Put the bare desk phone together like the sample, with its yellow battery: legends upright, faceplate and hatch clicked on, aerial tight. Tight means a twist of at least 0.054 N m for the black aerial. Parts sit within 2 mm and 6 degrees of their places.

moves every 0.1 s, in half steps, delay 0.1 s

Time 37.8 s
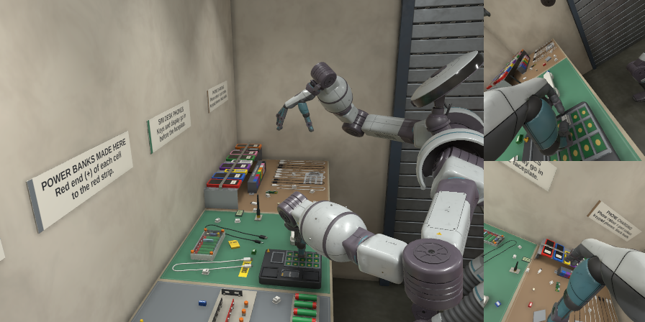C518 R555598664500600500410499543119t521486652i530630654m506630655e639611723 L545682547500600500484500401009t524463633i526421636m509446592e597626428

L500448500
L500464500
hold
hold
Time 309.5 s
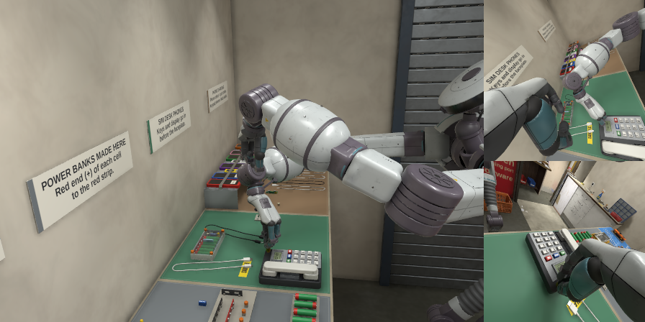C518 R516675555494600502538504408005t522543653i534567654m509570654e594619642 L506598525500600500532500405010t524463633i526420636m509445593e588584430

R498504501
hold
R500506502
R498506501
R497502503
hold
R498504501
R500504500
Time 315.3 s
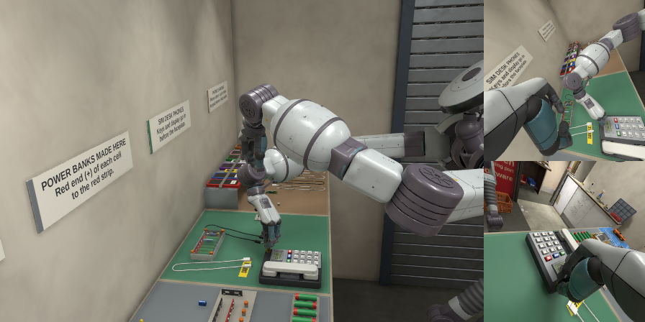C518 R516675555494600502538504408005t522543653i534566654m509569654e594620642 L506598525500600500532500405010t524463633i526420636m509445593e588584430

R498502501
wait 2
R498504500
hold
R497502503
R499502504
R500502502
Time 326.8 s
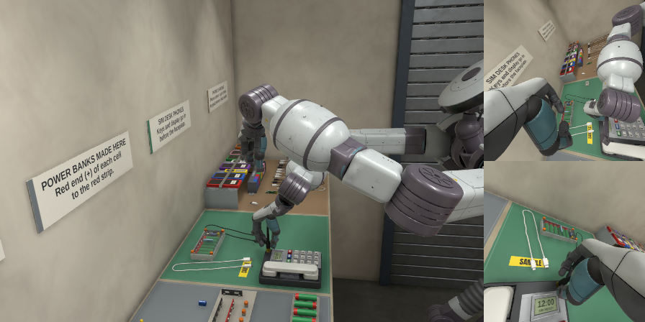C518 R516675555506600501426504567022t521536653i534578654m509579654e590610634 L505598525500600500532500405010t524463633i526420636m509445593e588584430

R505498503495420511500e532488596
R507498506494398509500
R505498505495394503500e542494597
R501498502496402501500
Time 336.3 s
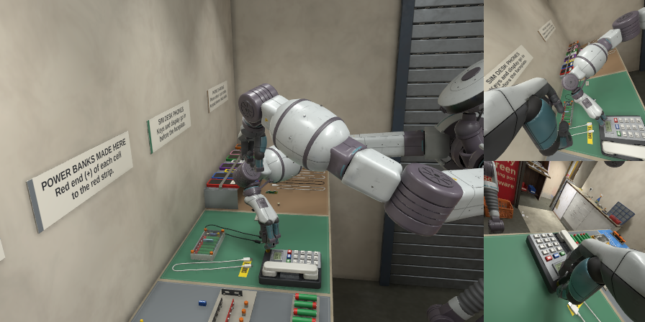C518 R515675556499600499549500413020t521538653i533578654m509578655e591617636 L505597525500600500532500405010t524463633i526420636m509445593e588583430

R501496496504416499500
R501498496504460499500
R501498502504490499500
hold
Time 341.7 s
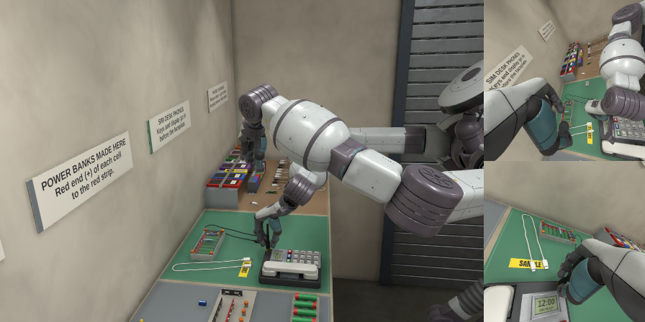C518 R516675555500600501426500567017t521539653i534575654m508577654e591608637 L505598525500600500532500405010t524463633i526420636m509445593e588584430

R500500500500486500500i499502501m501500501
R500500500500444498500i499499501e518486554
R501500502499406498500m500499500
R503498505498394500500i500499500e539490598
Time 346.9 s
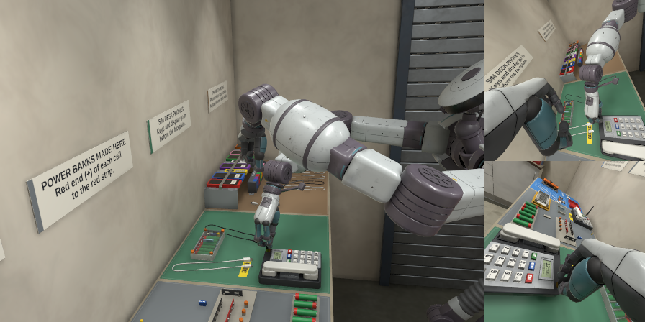C518 R516675555500600501439501421005t520544653i534569655m509569654e602599661 L505598525500600500532500405010t524463633i526420636m509445593e588584430

R503500495500556502500e500498500
R503500495500556500500e498538501
R504502493502560500500e495564497
R501502494502574500500t504509497i498495498m500497498e487586478
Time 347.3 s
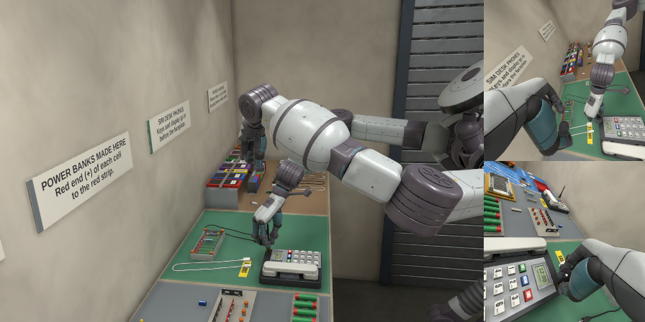C518 R516675555501600500411501454005t520544653i534569655m509570654e602598661 L505598525500600500532500405010t524463633i526420636m509445593e588584430

R500500494501588502500
R500500494503596503500
R500500492504600501500
R498500493504602501500e460500404
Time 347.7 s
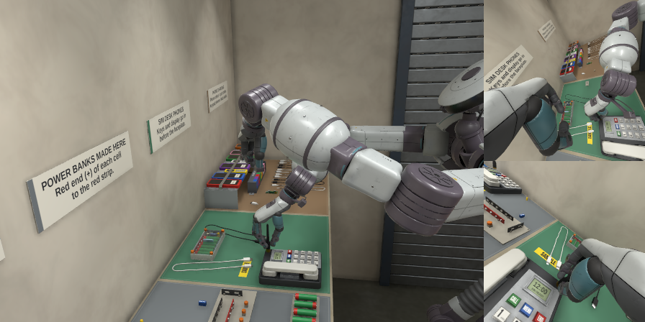C518 R516675555501600499402501518005t521544652i534569654m509570654e598610654 L506598525500600500532500405010t524463633i526420636m509445593e588584430

R498500493506594501500e463488400
R499498496506558501500
R499498496504522501500
hold
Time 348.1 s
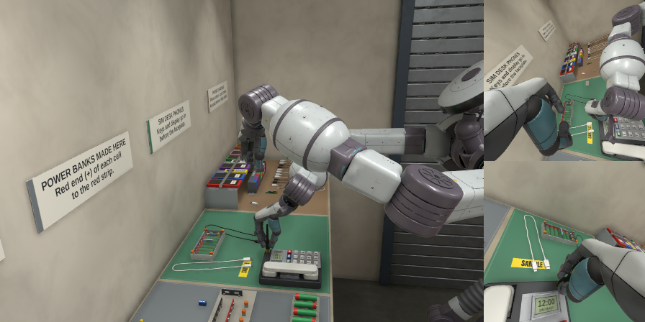C518 R516676554500600500426500567005t521545652i534570655m509570654e591610637 L505598525500600500532500405010t524463633i526420636m509445593e588584430

hold
Rt503506499i499495499m500497499
Rt501502500i500498500m500499500
Rt499500500i500500499m500501500
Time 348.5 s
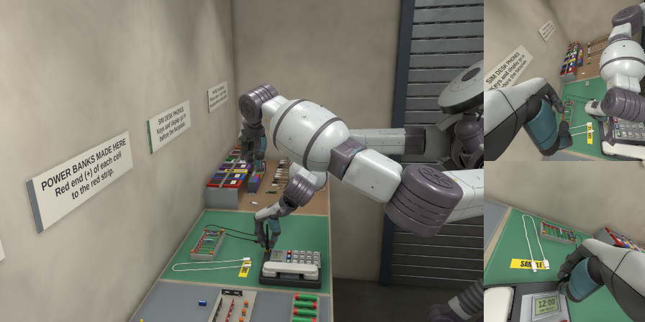C518 R516675554500600501426499567005t521544653i534570655m509570654e591610636 L505598525500600500532500405010t524463633i526420636m509445593e588584430

Rt500499500i500501500
Rm500501499
Rt500499500i499501500m500501500
Rt500497500i499503500m500503500
Rt500495500i499508499m500507500
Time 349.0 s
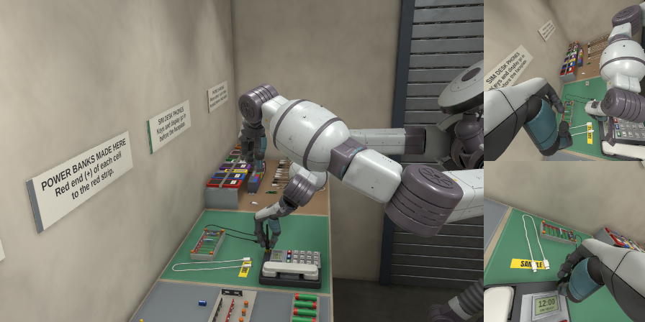C518 R516675554500600501426499567009t521543653i534572655m509572654e591610636 L505598525500600500532500405010t524463633i526420636m509445593e588584430

Ri500508499m500508500
Ri500505499
R500500502500492500500t501499500i501501500m500501500
R501502502500452498500e515488547
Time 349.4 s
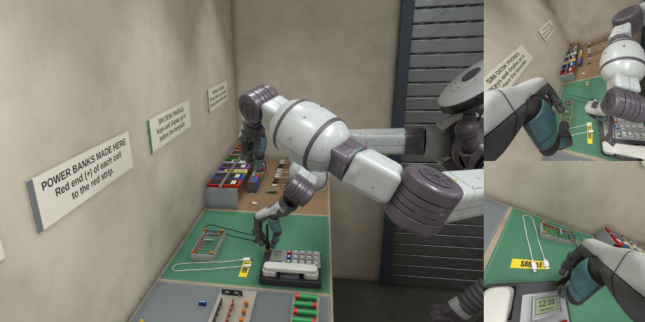C518 R516675554500600501424499565021t521538653i533579654m509580654e591610636 L505598525500600500532500405010t524463633i526420636m509445593e588584430

R502502507499412498500i500499501
R502500509498396500500e538490598
R502500507498396500500e539494592
R501498502496404499500e535492575
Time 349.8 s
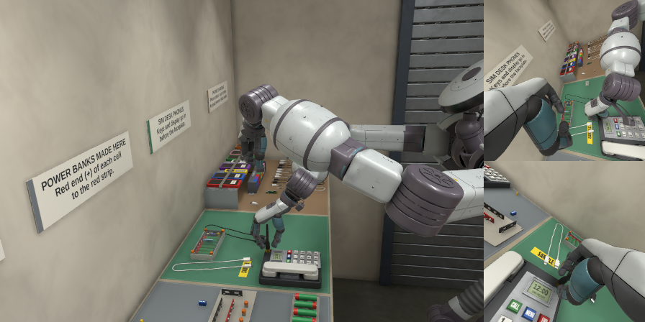C518 R516676555500600502400500510020t521538653i534579655m509578654e596608650 L506598525500600500532500405010t524463633i526420636m509445593e588584430

R500500502496414499500e528486554
R498498501496422499500e520472536
R498498501496430499500e512466519
R497496503496438499500e504476507
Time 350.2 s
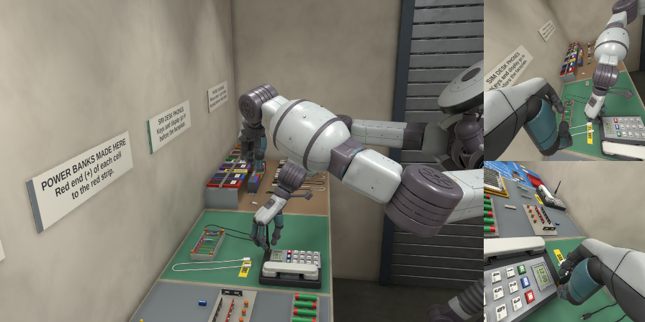C518 R516676555500600502414501449020t521538653i533579655m509578654e602604661 L505598525500600500532500405010t524463633i526420636m509445593e588584430

R497498503496440499500
R497500503499440498500
R498500501499440498500e493546488
R498500500499438498500
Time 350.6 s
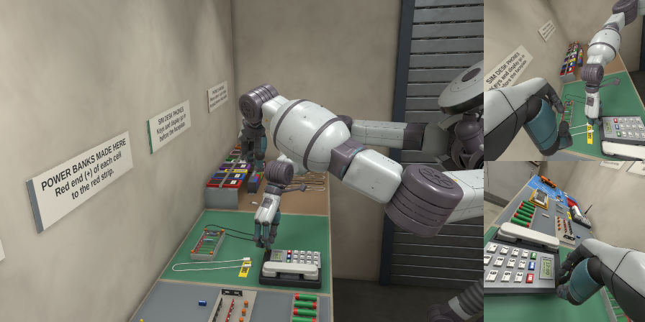C518 R516675555500600502446501416020t521538653i533579655m509578654e602604662 L506598525500600500532500405010t524463633i526420636m509445593e588584430

R498500500499438498500
R498502500499432498500e479542453
R498500500500422498500
R499500498500416498500
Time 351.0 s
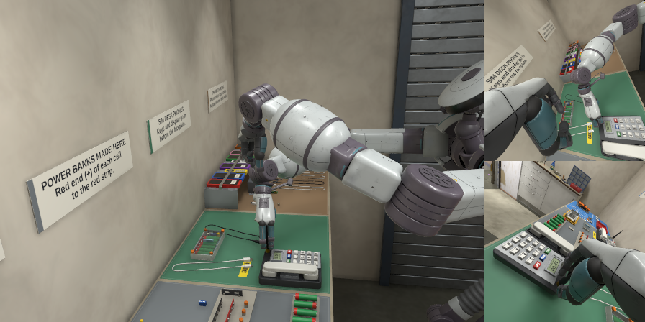C518 R516676555499600501493501400020t521538653i533578655m509578654e599614655 L506598525500600500532500405010t524463633i526420636m509445593e588584430

R499500498500406498500e458512389
R497500497502398499500
R497498495502394499500e458486345
R501500496505394497500
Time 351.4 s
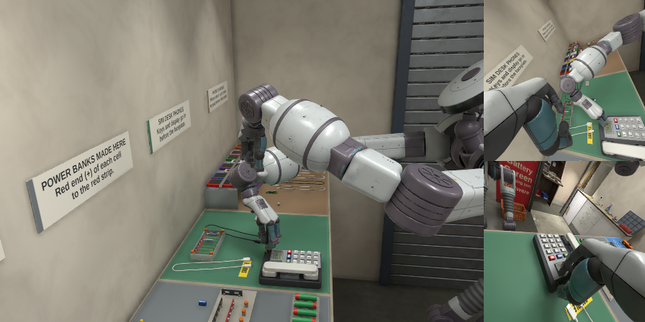C518 R515676555499600499561500421020t521538653i533578655m509578654e591618634 L505598525500600500532500405010t524463633i526420636m509445593e588584430

R500496498504424499500
R500496498504468499500
hold
hold
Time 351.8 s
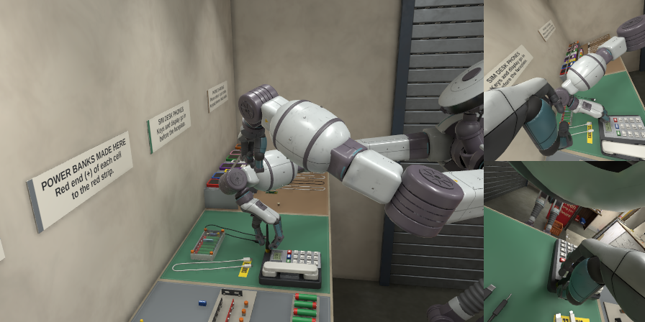C518 R515675555500600499589500455020t521538653i533578655m509578654e587616612 L505598525500600500532500405010t524463633i526420636m509445593e588584430

hold
hold
hold
R500500498
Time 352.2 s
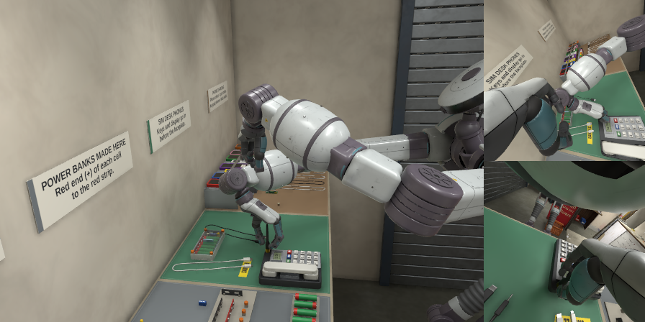C518 R515675555500600500589500454020t521538653i533578655m509578654e587616611 L505598525500600500532500405010t524463633i526420636m509445593e588584430

hold
hold
hold
hold
Rt500501501i500497500m500499501
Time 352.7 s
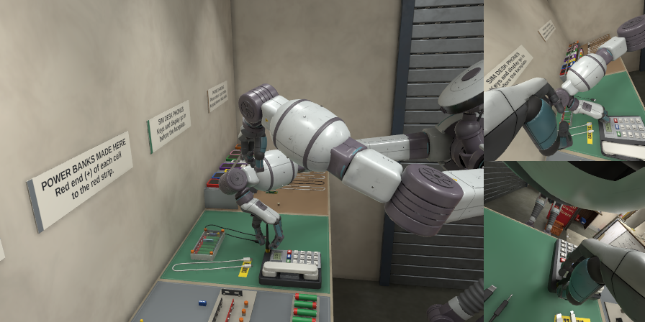C518 R515675555500600501589500454020t521538653i533578655m509578654e587616611 L505598525500600500532500405010t524463633i526420636m509445593e588584430

Rt500503501i500494500m500496501
Rt500504500
Rt500506500i500494500m500495500
Rt500506500i500494500m500494500
Rt500500499i500494500m500494500
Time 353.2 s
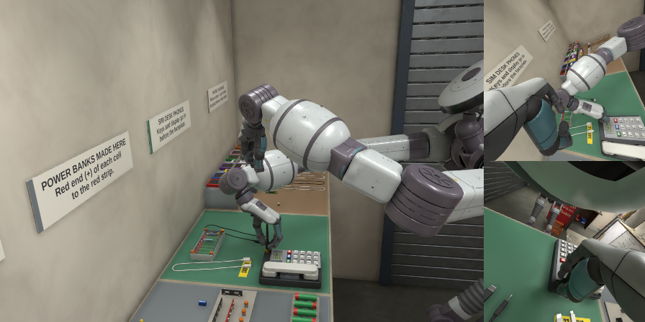C518 R515675555500600501589500454010t522542654i534572655m509574655e587616611 L505598525500600500532500405010t524463633i526420636m509445593e588584430

Rt500499499i500493499m500494499
Rt500505499i500498499m500499499
Rt501510498i499498498m500499498
Rt501514497i499497498m500498498
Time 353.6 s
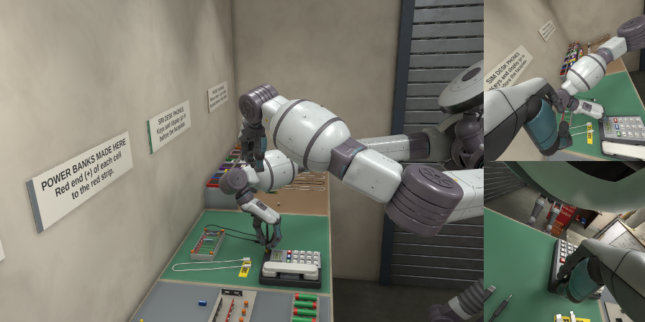C518 R515675555500600501589500454007t521541653i534567655m509570655e587616611 L506598525500600500532500405010t524463633i526420636m509445593e588584430

R500502500500512500500m500496498e499496514
R500502500500548500500t501511497
R501502502500584500500t501510497e518514618
R501502504500598502500
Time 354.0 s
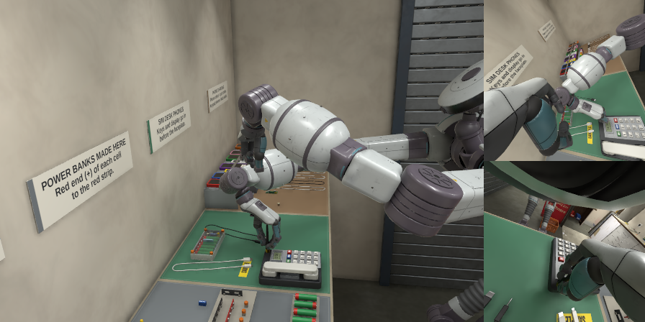C518 R515676555500600502575501434005t522545653i534569655m509571654e588617624 L505598525500600500532500405010t524463633i526420636m509445593e588584430

R501502504498600501500e536510639
R501502502496598501500
R501502502498594501500e544488614
R501502504497584503500e534460589
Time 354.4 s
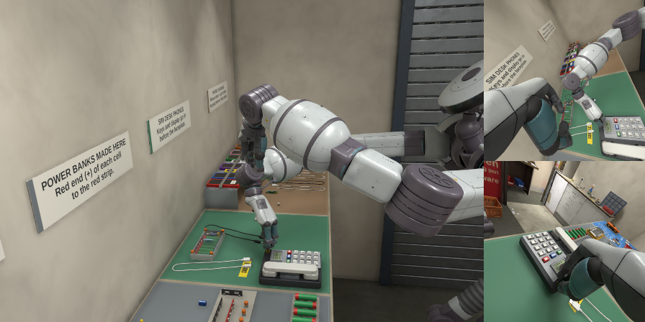C518 R515676555501600502511502401005t521545653i534569655m509571655e596616650 L506598525500600500532500405010t524463633i526420636m509445593e588584430

R501502504497576503500
R501502504498570501500e523444549
R501502504498562501500
R501502504500558502500
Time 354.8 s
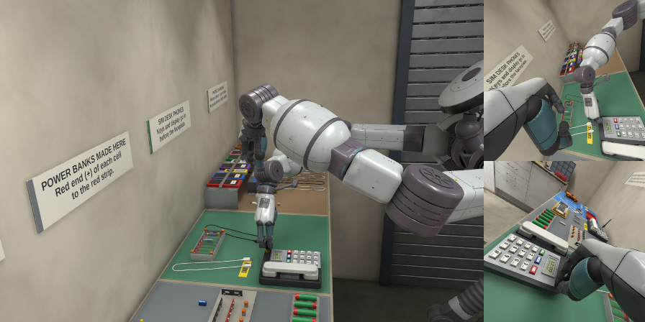C518 R516675555501600501462502408005t522545653i534569655m509572655e600607659 L506598525500600500532500405010t524463633i526420636m509445593e588584430

R501502504500556502500t501508498i498494498m500494498
R501502504500556502500e503464503
R501502504501556502500e503500505
R501502504502556500500e499542504
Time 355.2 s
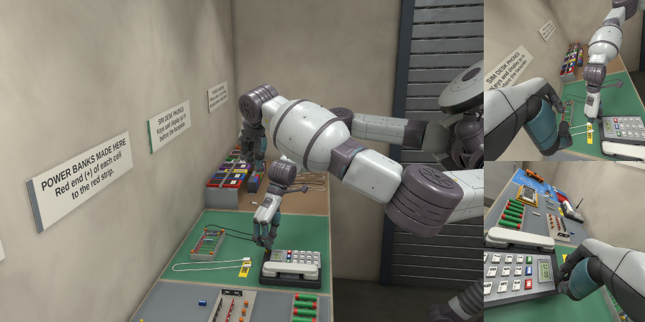C518 R516675555501600500423501436005t522546653i534570655m509572655e602597661 L506598525500600500532500405010t524463633i526420636m509445593e588584430

R501502504502560500500e497550497
R500502502502570500500
R500502502503578503500
R502502500503586503500
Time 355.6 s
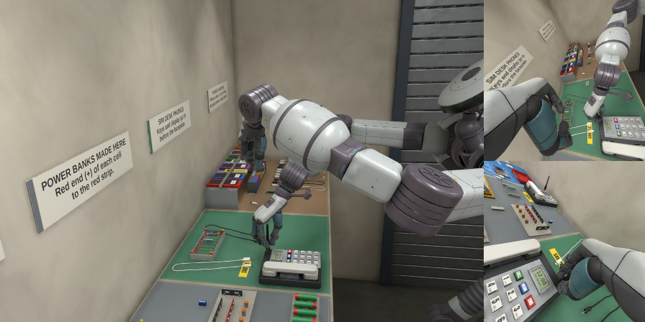C518 R516675555501600499404501473005t522545653i534570655m509571655e601604660 L505597525500600500532500405010t524463633i526420636m509445593e588583430

R500502500504594501500e465500425
R500502500504598501500
R500502498504598501500e462506402
R500502500504570499500
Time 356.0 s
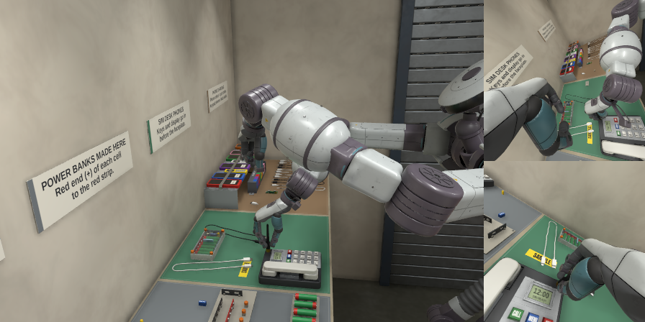C518 R516676555500600499408500540005t522545653i534570655m509571655e594605646 L505598525500600500532500405010t524463633i526420636m509445593e588584430

R502500500504530499500
hold
hold
R502500500500500500500
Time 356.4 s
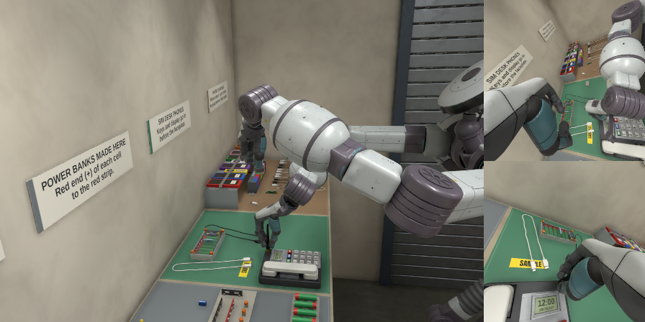C518 R516676555500600500426500567005t522545653i534569655m509571655e591606637 L505598525500600500532500405010t524463633i526420636m509445593e588584430

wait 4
R500500500500500500500
hold
hold
hold
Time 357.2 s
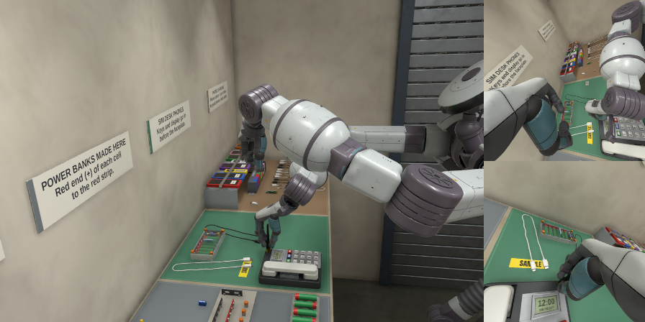C518 R516675555499600500426500567006t522544654i534570655m509571655e591606637 L505598525500600500532500405010t524463633i526420636m509445593e588584430

Rt500505499i499496499m500497499
Rt500501500i500499500m500499500
Rt500499500i500501500m500501500
hold
Rt500499500i500501500m500501500
Rt500499500i500501500m500502500
Rt500496500i500505500m500505500
Rt500493499i500509499m500508499
Rt500495500i499509499m500507499
Ri499504500m500503500
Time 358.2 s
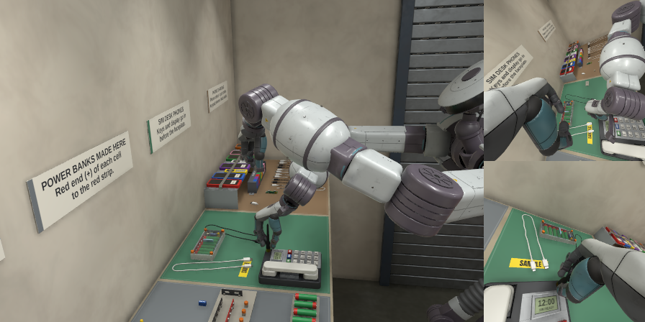C518 R516676555499600500426500567018t522539653i534577655m509578654e591606637 L505598525500600500532500405010t524463633i526420636m509445593e588584430

Rt499500500
Ri500498500m500498500
R500500500500482498500
R500500500500438498500m500499500e518488554
R500500502500404500500
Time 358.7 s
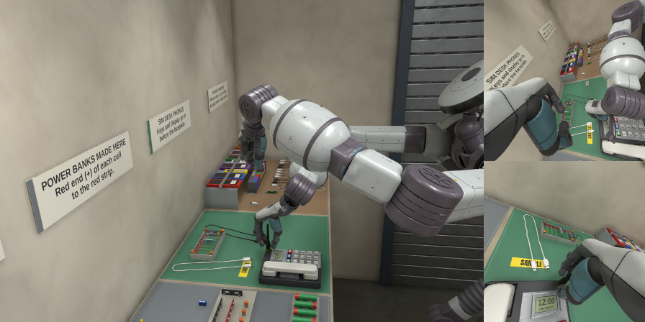C518 R516676554500600500422500563020t521538653i534578654m509578654e591606638 L505598525500600500532500405010t524463633i526420636m509445593e588584430

R501498504498394500500e539492594
R501500504498398500500
R500498502496410501500e532490563
R500502500496422499500e524486545
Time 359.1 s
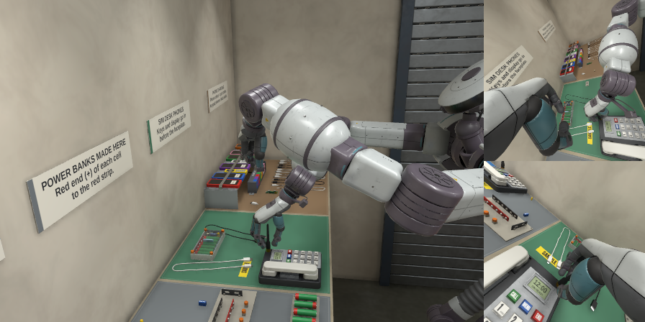C518 R516675555500600502400501494020t521538653i534578654m509578655e599604655 L506597526500600500532500405010t524463633i526420636m509445593e588584430

R498498501496428499500e517488531
R500500502496432499500e510476517
R497498503496438499500e506470508
R498496501498442500500
